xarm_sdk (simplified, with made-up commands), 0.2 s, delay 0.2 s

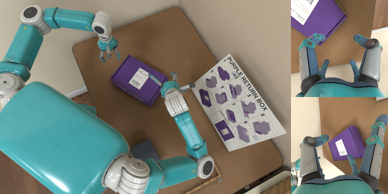R 450 -187 246, 59 43 -68, -76 2 -65, 70, tips 0 -42 123, 94 0 111, 0 41 123, -93 0 111. L 447 153 207, -4 2 -100, -100 0 4, 90, tips 0 51 123, 52 0 123, 0 -52 123, -52 0 123. Base. Camera 109 -288 1018, 27 18 -94, 54 -84 -1
right.set_servo_cartesian([450.0, -187.1, 245.5, -136.7, 19.8, -73.5])
right.set_gripper_position(469)
right.move_thumb(0.0, -41.7, 122.9)
right.move_index(93.6, 0.0, 110.9)
right.move_middle(0.0, 41.4, 123.1)
right.move_ring(-93.2, 0.0, 111.3)
left.set_servo_cartesian([447.3, 153.3, 207.3, 177.9, 1.2, -90.0])
left.set_gripper_position(605)
left.move_thumb(0.0, 51.4, 123.2)
left.move_index(52.0, 0.0, 123.4)
left.move_middle(0.0, -51.8, 123.3)
left.move_ring(-52.4, 0.0, 122.8)
base.move(0.0, 0.0, 0.0)

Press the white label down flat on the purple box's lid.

finish()
